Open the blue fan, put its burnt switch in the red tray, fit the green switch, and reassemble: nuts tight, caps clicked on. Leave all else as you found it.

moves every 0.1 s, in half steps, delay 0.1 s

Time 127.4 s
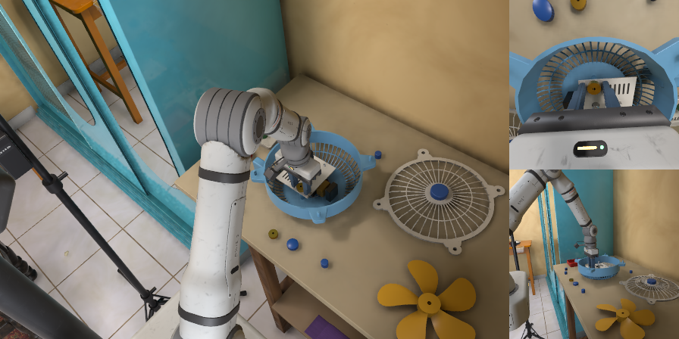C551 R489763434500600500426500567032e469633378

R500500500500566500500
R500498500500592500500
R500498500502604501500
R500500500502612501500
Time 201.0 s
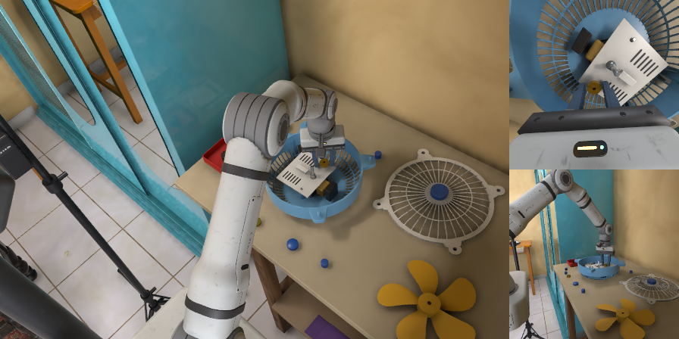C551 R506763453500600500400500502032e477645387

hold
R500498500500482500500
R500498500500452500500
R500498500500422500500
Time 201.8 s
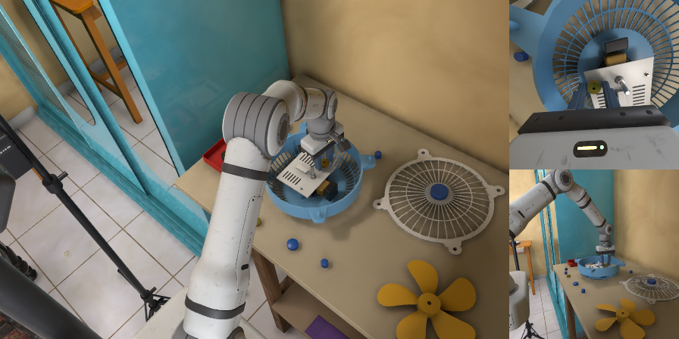C551 R506763453500600500430500429032e477645386

R500500500500386500500
R500500500498386499500
R500498500499388497500
R500500500501388498500
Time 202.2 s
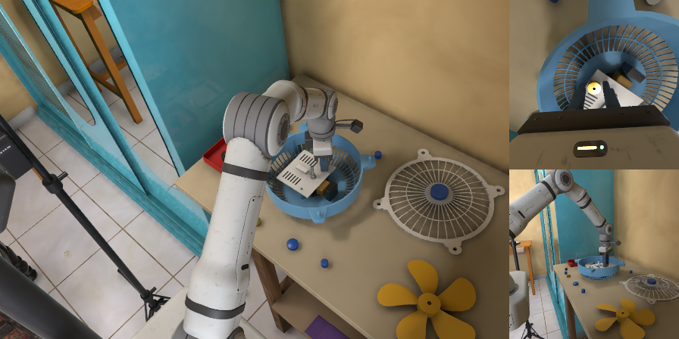C551 R506763453500600500505500400032e477645387

R501500498500388500500
R501500498500386500500
R500498500500386500500
R498498499499388497500
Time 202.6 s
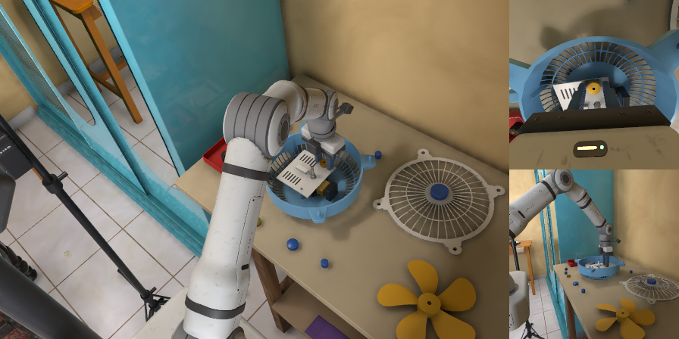C551 R507763453500600500576501435032e477645386

R498498499499388497500
R500500500500386500500
R500500500500386500500
R500500500501388498500
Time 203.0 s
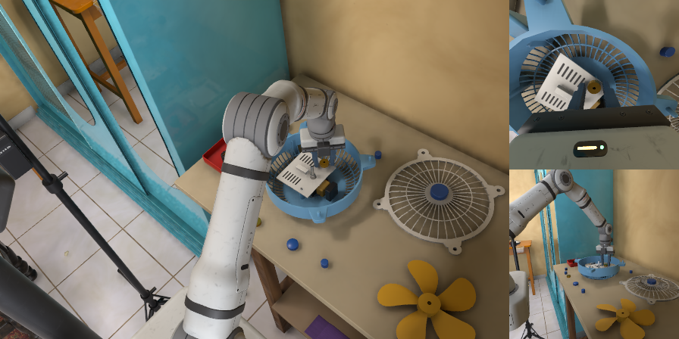C551 R506763453499600500599501511032e477645386

R500500500501388498500
R500500500499386497500
R500500500498386499500
R498498499500388500500
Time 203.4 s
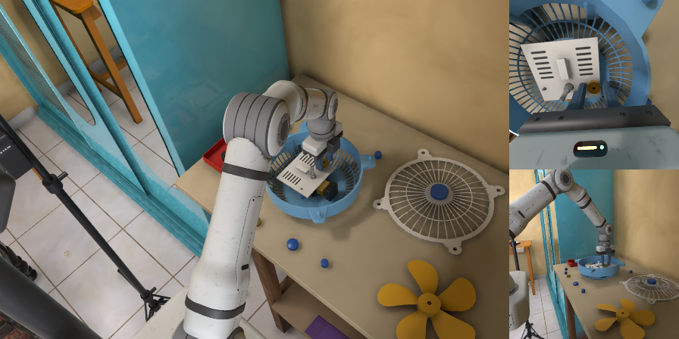C551 R507763453500600500559500581032e477645386

R500498500500388500500
R500500500501386498500
R500500500501386498500
R500500500501394498500
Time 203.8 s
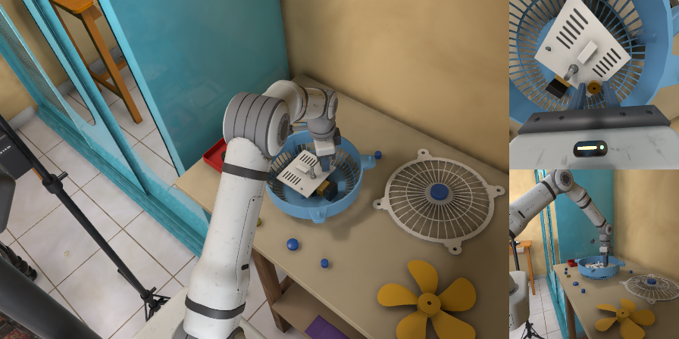C551 R506763453500600500481500598032e477645387

R501498498500408500500
R500500500500436500500
R500500500500470500500
hold
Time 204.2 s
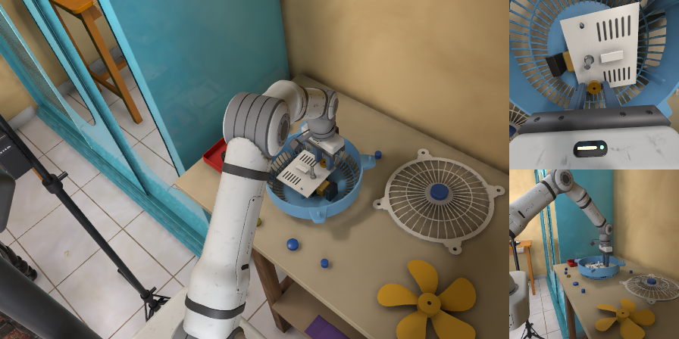C551 R506763453500600500431500573032e477645386

hold
R500498500500500500468
hold
hold
hold
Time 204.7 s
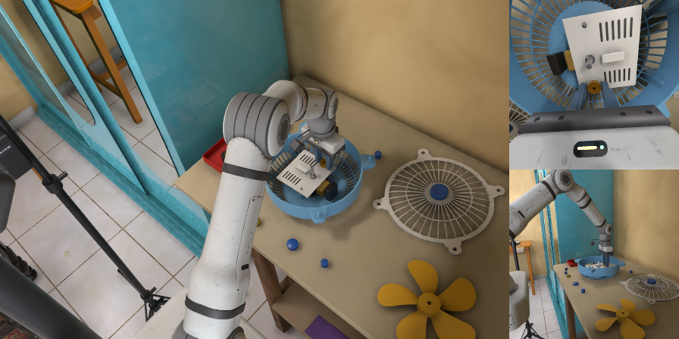C551 R506763453500600500430500572024e477645386

hold
hold
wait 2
R500500500500530500500
R500500500500564500500
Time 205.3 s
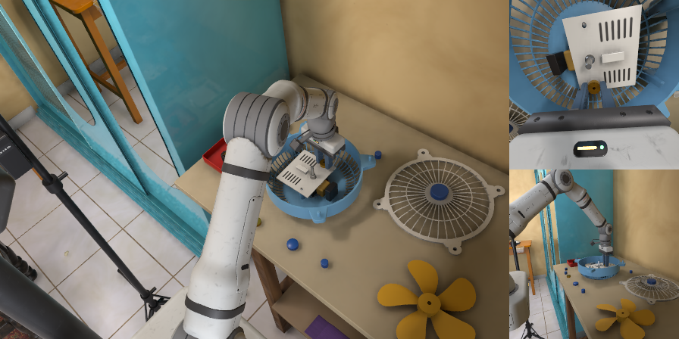C551 R506763453500600500432500573022e477645386

R500500500500588500500
R500500500500602500500
R500500500500608500500
R500500500500610500500
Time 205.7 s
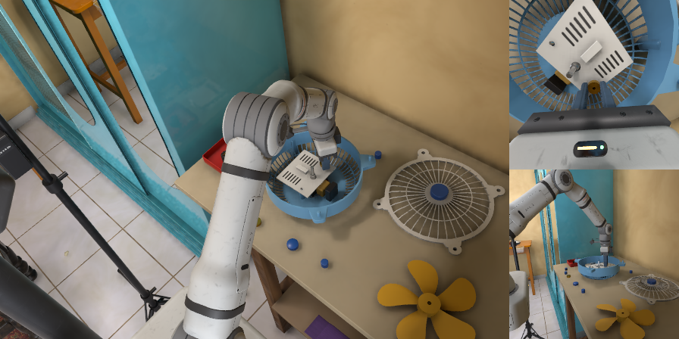C551 R506763453500600500491500600022e477645386

R500500500501610503500
R500500500501608503500
R500500500502608501500
R500500500500610500500
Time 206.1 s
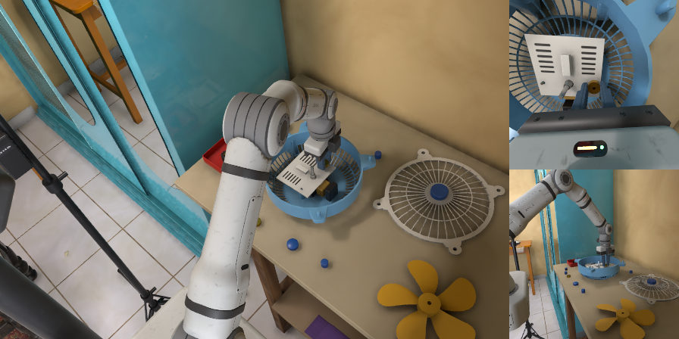C551 R506763453500600500564500577022e477645386

R500500500502610501500
R500500500502610501500
R500500500501610503500
R500500500501610503500
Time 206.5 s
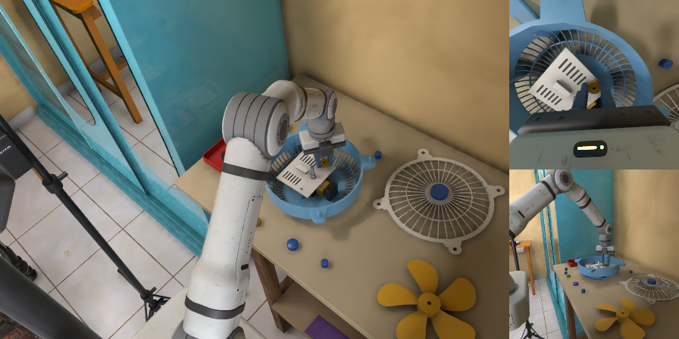C551 R506763453500600500600500507022e477645386

R500500500501610503500
R500500500501608503500
R500500500501608503500
R500500500501610503500
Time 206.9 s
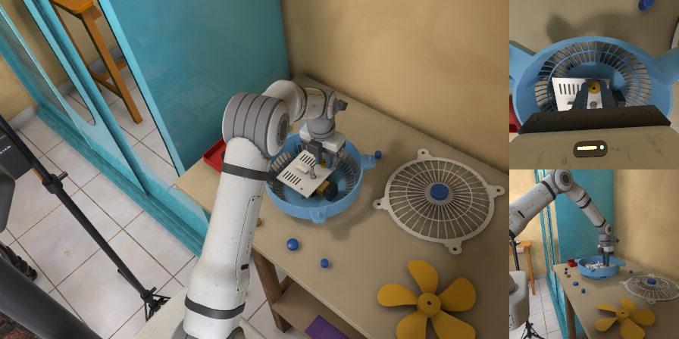C551 R506763453500600500575500434022e477645387

R500500500502610501500
R500500500502610501500
R500500500502610501500
R500500500502610501500
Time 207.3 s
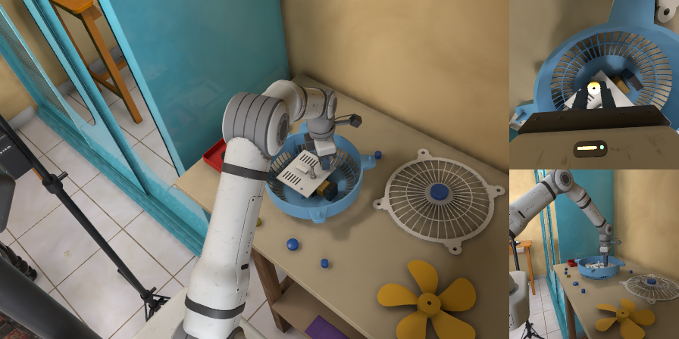C551 R506763453500600499515499401022e477645387

R500500500502608501500
R500500500502608501500
R500500500502610501500
R500500500502608501500
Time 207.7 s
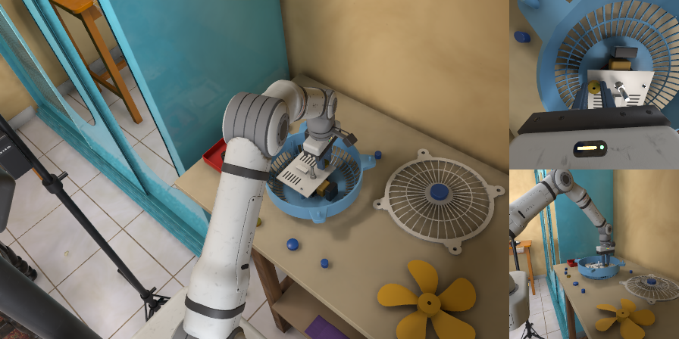C551 R506763453500600499433500426022e477646387

R500500500502602501500
R500500500502594501500
R500500500502570501500
R500500500502544501510
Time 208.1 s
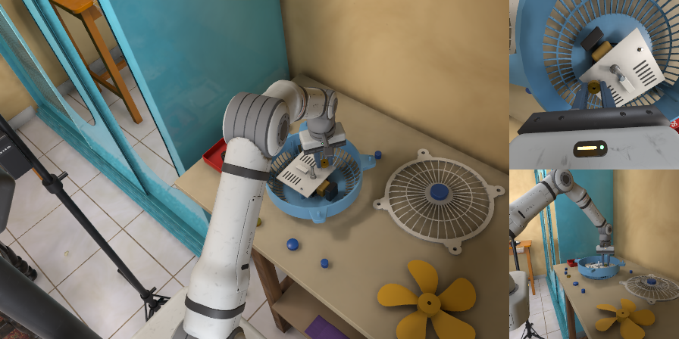C551 R506763453500600499401500487022e477646387

R500500500502522501500
hold
hold
hold
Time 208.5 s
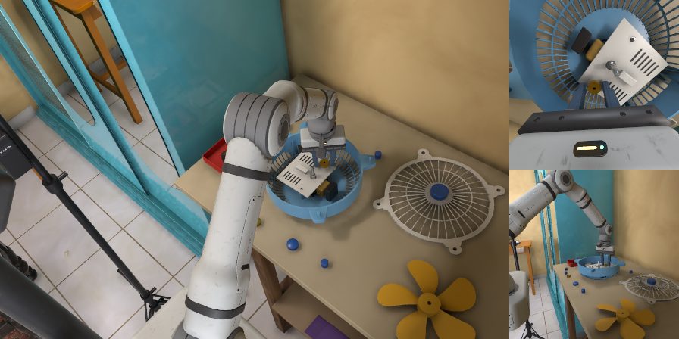C551 R506763453500600500400500502032e477645387

hold
R500500500500468500500
R500500500501434498500
R500500500499408497500
R498498499498394499500
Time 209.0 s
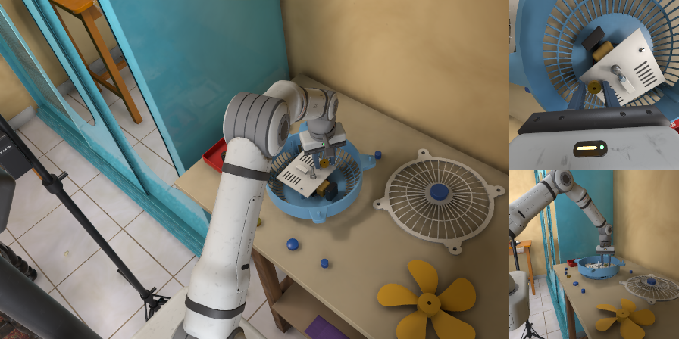C551 R507763453500600501404500471032e477645387

R498500499500388500500
R500500500500388500500
R501498498501388498500
R500498500501386498500
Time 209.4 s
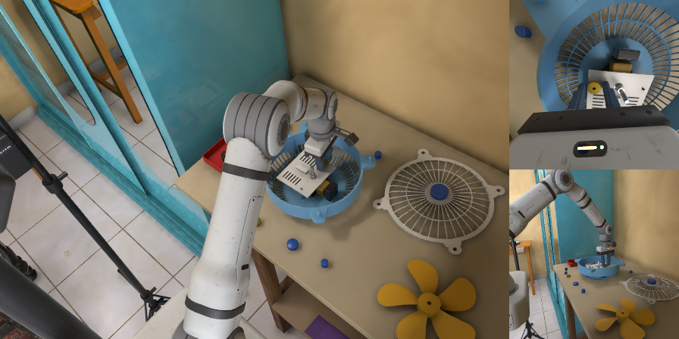C551 R506763453500600500455500411032e477645387

R500500500500386500500
R500500500498388499500
R500500500498388499500
R498498499501386498500
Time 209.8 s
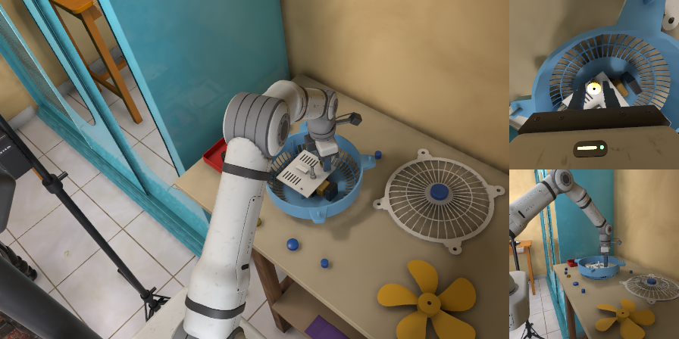C551 R506763453500600500534500406032e477645387

R500500500501386498500
R500500500500388500500
R500500500498388499500
R500500500499388497500
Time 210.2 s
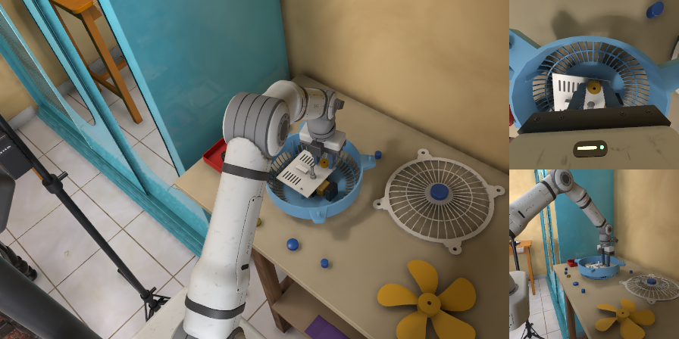C551 R506763453500600500592500461032e477645387

R500498500501386498500
R500498500500386500500
R501500498500388500500
R498500499499388497500
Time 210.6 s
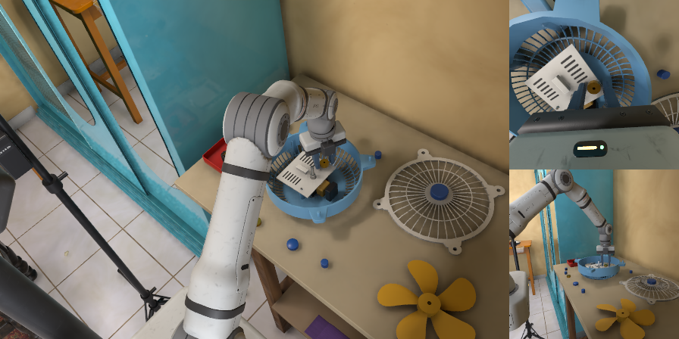C551 R506763453500600500591500541032e477645387

R498500499499388497500
R500498500500386500500
R501500498500386500500
R500500500501388498500
